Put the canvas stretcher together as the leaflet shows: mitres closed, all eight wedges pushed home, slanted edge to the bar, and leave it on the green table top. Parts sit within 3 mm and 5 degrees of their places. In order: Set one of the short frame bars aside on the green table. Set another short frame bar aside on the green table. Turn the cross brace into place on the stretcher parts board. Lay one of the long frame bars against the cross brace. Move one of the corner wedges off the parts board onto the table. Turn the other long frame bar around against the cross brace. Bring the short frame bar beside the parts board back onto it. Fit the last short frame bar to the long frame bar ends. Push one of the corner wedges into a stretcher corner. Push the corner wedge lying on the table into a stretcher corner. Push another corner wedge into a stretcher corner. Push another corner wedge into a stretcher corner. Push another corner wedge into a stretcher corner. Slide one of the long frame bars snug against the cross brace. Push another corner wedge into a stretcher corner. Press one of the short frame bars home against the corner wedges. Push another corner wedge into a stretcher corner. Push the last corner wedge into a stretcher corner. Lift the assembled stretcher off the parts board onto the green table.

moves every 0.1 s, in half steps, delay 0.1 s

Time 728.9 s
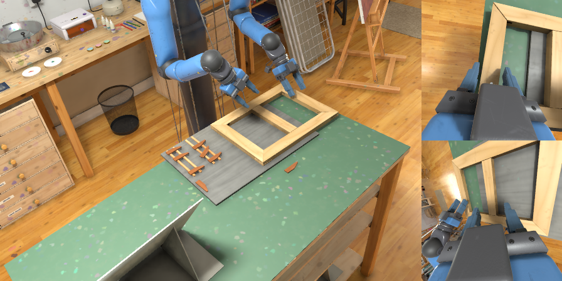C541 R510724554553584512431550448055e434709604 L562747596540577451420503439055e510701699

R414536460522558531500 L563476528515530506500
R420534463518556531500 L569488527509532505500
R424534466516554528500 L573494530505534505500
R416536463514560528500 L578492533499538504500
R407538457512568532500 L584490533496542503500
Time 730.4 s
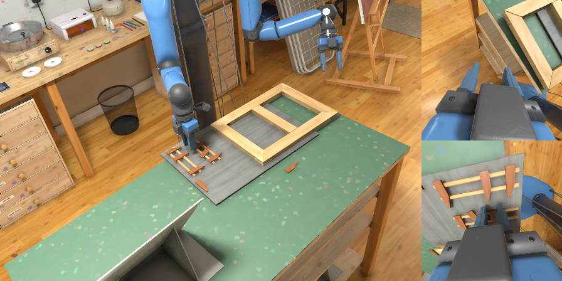C541 R452750528500600500439500579024e435709604 L600738613499579439400500501055e524709664

hold
hold
hold
R500510500
R500522500
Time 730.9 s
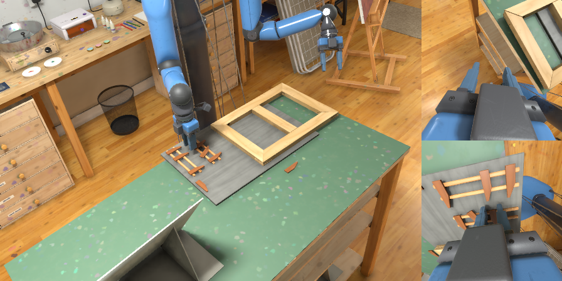C541 R452750528500600500439500579024e435709604 L600738613499579439400500501055e524709664

R500524502
R500518502
R500510500
hold
hold
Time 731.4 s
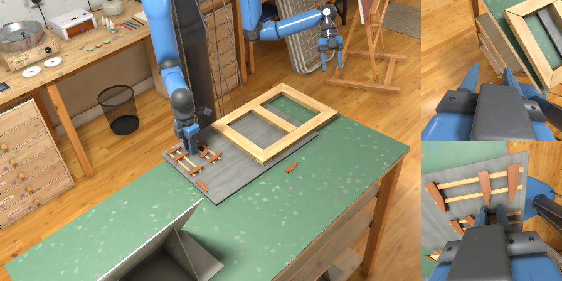C541 R452755528500600500439500579024e434709605 L600738613499579439400500501055e524709664

hold
R500500500500500500497
R500500500500500500496
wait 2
R500498500500500500497
hold
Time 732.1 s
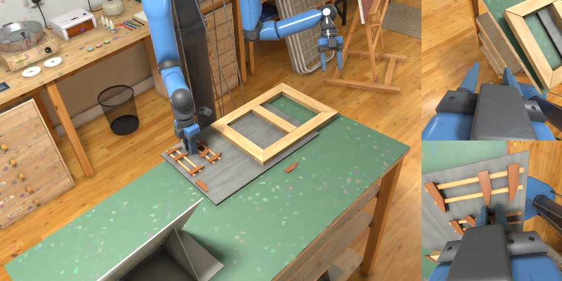C541 R452755528500600500439500579018e434709605 L600738613499579439400500501055e524709664

hold
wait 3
R513474508500496500491
R532452518500490500491
R562464534500478498491
R590488550500470498500
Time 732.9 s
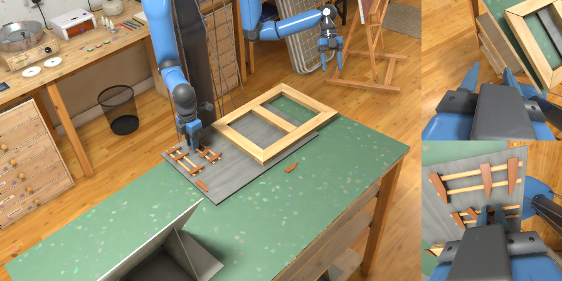C541 R455750530500600500436500577018e434709605 L600738613499579439400500501055e524709664

R604500556500466500500
R606500556500464498500
R606500556500464498500
R604500556498466498500
R606500556498466498500
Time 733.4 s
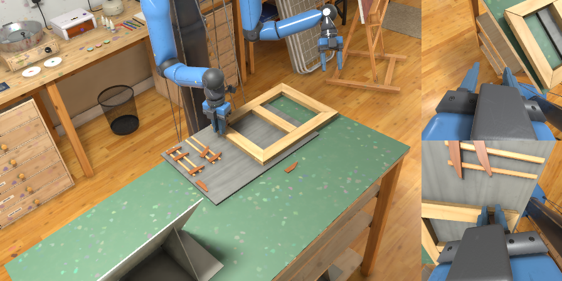C541 R483748545499600499415500553017e433709605 L600738613499579439400500501055e524709664

R606500556500464498500
R606500556500464498500
R606500556500466498500
R606500556500466498500
R607500557500464498500
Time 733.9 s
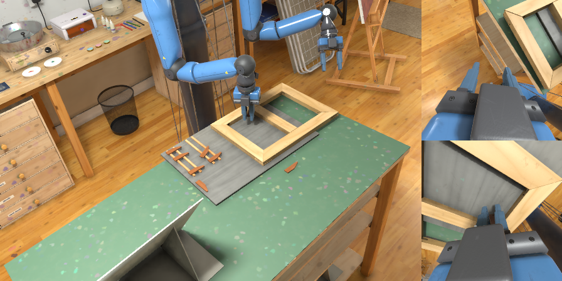C541 R511748561500600497402501522017e443708599 L600738613499579439400500501055e524709664

R606500556500464498500
R606500556500464498500
R607498557500464498500
R604500556498466500500
R581508547498474500500
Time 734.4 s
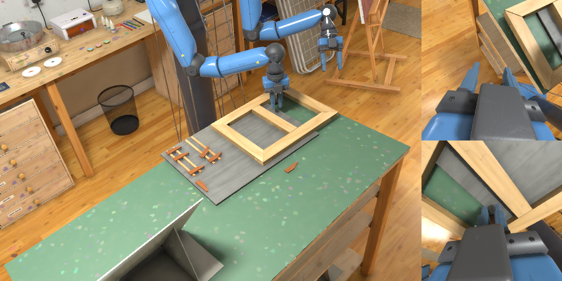C541 R540748576501600497401501488017e463704596 L600738613499579439400500501055e524709664

R556516536500482498500
R529526524500490498500
R506530515
R497520506
hold
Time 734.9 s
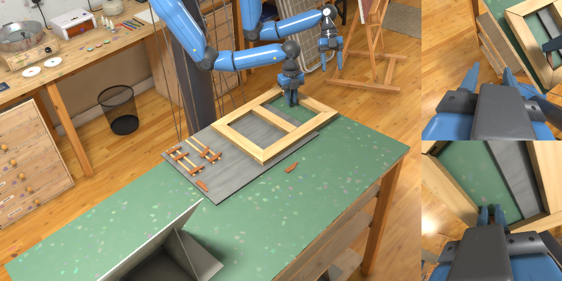C541 R553754586502600496404501473017e473700598 L600738613499579439400500501055e524709664

hold
hold
hold
R499500504502500500509
R497500508
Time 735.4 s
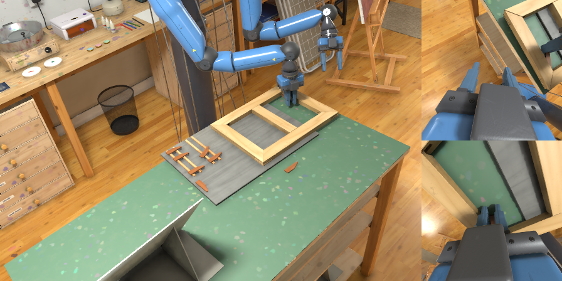C541 R553755586502600497404501473017e473700598 L600738613499579439400500501055e524709664

R495500507500498500500
R495500505
R497500504
R497498504
R497498504
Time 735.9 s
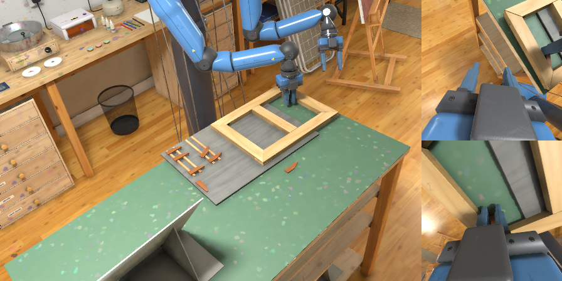C541 R552755587502600497404501472017e472701598 L600738613499579439400500501055e524709664

R497498504
hold
R497500504
R497502504502500502500
R497504504504500503500
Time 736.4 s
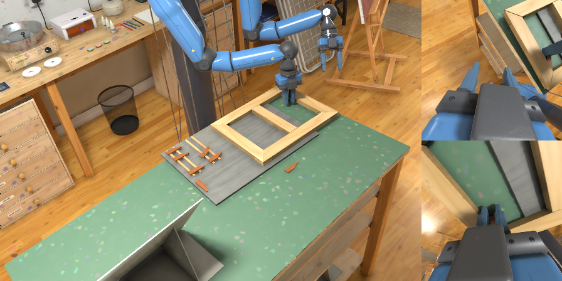C541 R552755588502600497404501472017e471701599 L600738613499579439400500501055e524709664

hold
hold
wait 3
R497500508502500502509
R494500513
R492500513
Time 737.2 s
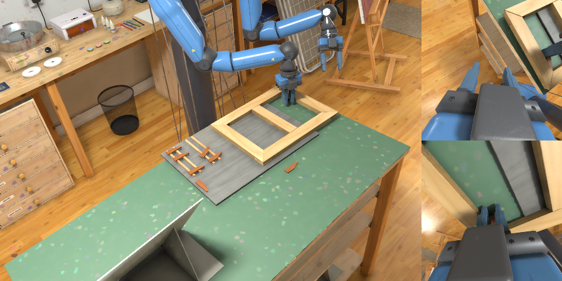C541 R551755589500600499404500472017e472701599 L600738613499579439400500501055e524709664

R490500513
R490500515
R492500513
R495500507
hold
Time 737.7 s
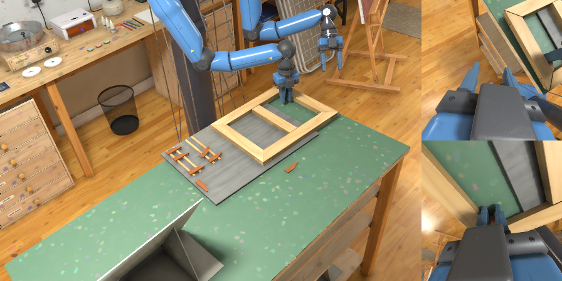C541 R549755593500600499404500472018e470702600 L600738613499579439400500501055e524709664

hold
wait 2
R497498504
R497498506500498500500
R497500506
hold
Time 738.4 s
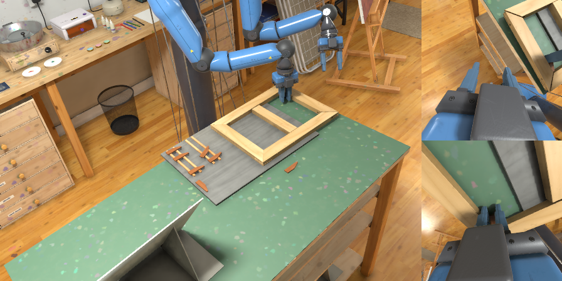C541 R549755594500600499404500472018e469702600 L600738613499579439400500501055e524709664

hold
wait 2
R500500502
R497500506500498500500
hold
hold
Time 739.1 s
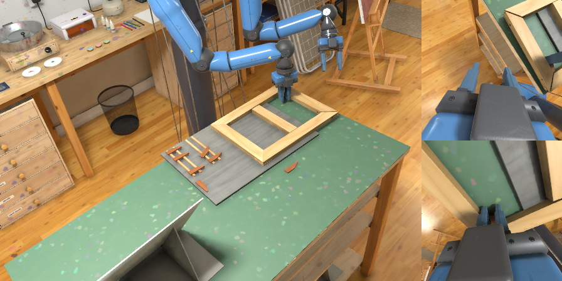C541 R548756595500600500404500471018e469702600 L600738613499579439400500501055e524709664

hold
hold
hold
R500498500500500500510
R500498500500500500503
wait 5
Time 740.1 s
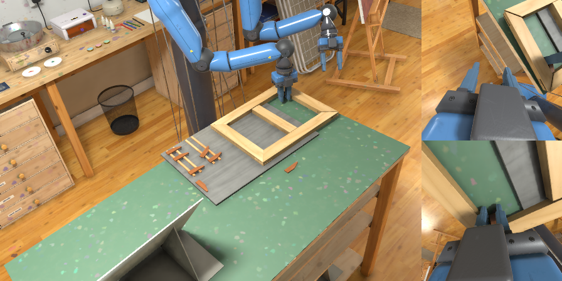C541 R548755595500600500404500471021e469702601 L600738613499579439400500501055e524709664

hold
R501492496500500500503
R501482490
R499462480500504500500
R495448465500512500500
R491464434500522500500
R487488403500532500500
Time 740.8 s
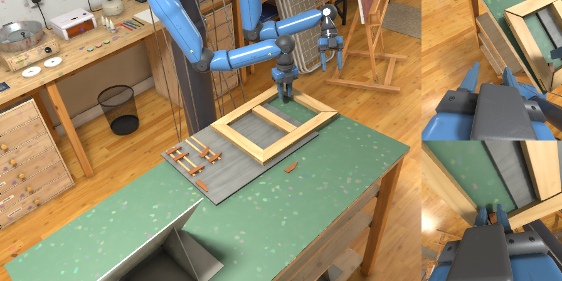C541 R548748590500600500403500475024e469702599 L600738613499579439400500501055e524709664

R484498391500538500500
R482500389500538500500
R482500389500538500500
R482500389500538500500
R482500389498538500500
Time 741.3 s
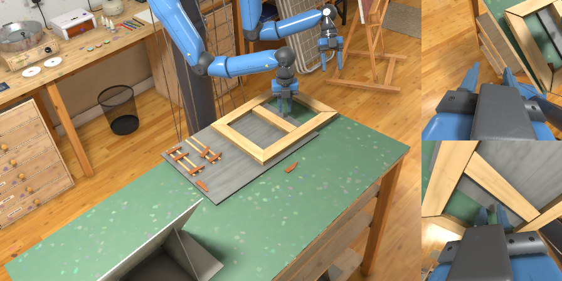C541 R544746561500600500400500509024e470701589 L600738613499579439400500501055e524709664

R482498389498538500500
R484500389500538500500
R484500389500538500500
R482498391498538502500
R482498389498538502500
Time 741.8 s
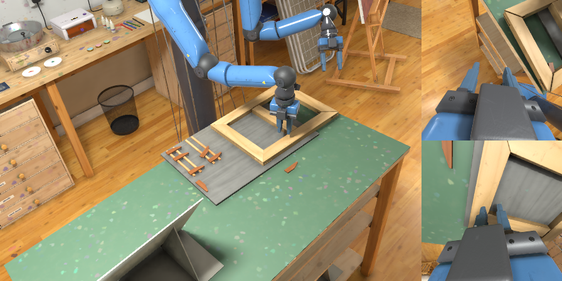C541 R539746530500600501410500545024e474695575 L600738613499579439400500501055e524709664

R484498389498538500500
R484500393498536500500
R483512399500534500500
R486524407500532500500
R491518442498520500500
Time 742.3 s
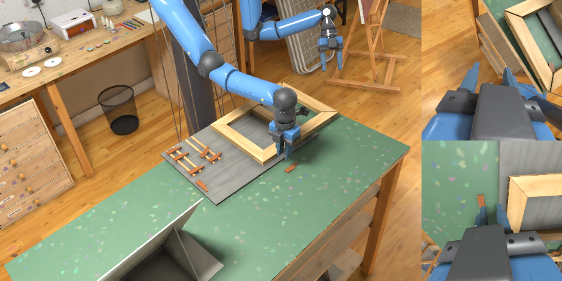C541 R534748499500600501432499573024e479682557 L600738613499579439400500501055e524709664

R499504480
R502500500
hold
hold
hold
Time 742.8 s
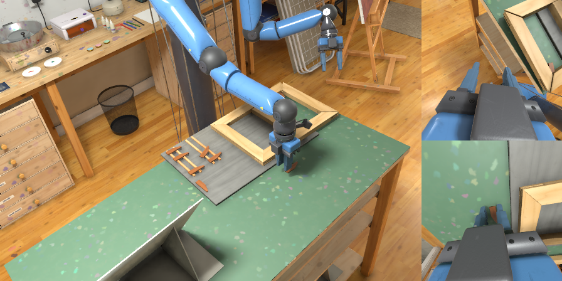C541 R533750492500600500439500579024e481676551 L600738613499579439400500501055e524709664

hold
R500514500500502500500
R500528502
R502532502
R502528502
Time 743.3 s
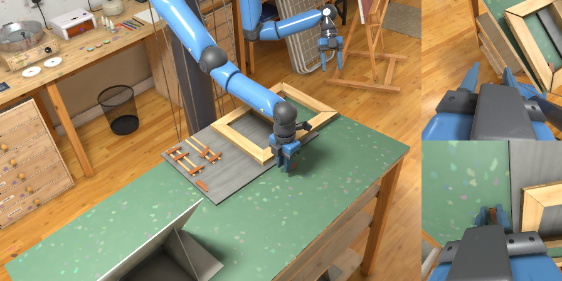C541 R533753492500600500439500580024e482675550 L600738613499579439400500501055e524709664

R500524500
R500518500
R500510500
hold
hold
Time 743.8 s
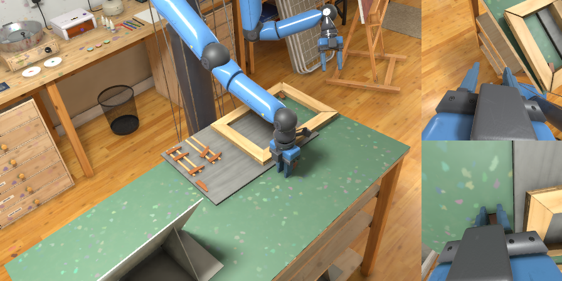C541 R533759492500600500439500580023e484671548 L600738613499579439400500501055e524709664

hold
R500502500500500500497
hold
hold
R500502500500500500496
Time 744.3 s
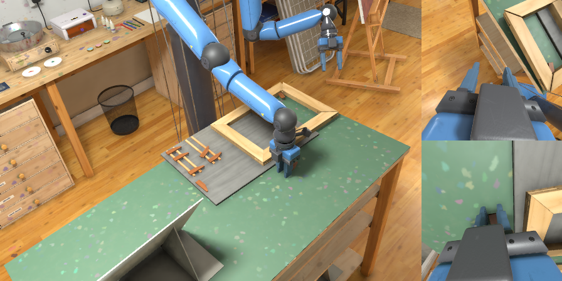C541 R533759492500600500439500579021e484671548 L600738613499579439400500501055e524709664

R500500500500500500497
hold
R500502500500500500497
hold
hold
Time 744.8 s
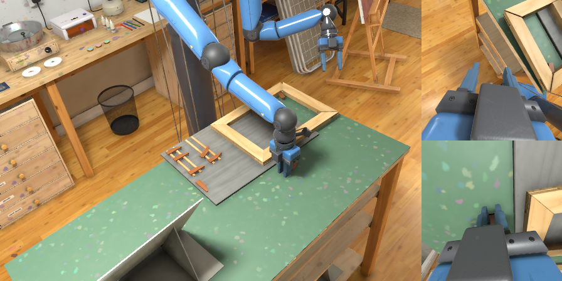C541 R533759492500600500439500579017e484671548 L600738613499579439400500501055e524709664

R500500500500500500496
R500500500500500500508
hold
hold
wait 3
R500468502500500500490
